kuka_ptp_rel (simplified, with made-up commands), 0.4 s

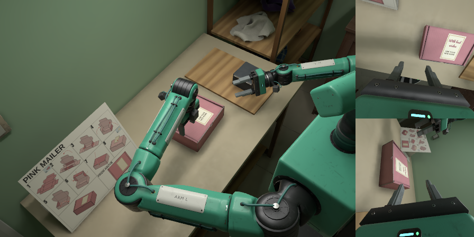R joints 21 69 -46 116 -22 14 2, 544 -231 168, 57 81 -17, 24 3 97, 60. L joints 78 29 -76 105 82 -101 83, 546 80 212, -1 0 -100, 17 -99 0, 60. Torso joints 666. Base. Camera 11 596 1253, 45 -40 -80, -72 -69 -6

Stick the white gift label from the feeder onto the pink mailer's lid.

R: GRIP(60.9)
L: PTP_REL {A1 0.22, A2 0.39, A3 -0.15, A4 0.24, A5 0.24, A6 0.13, A7 -0.07}
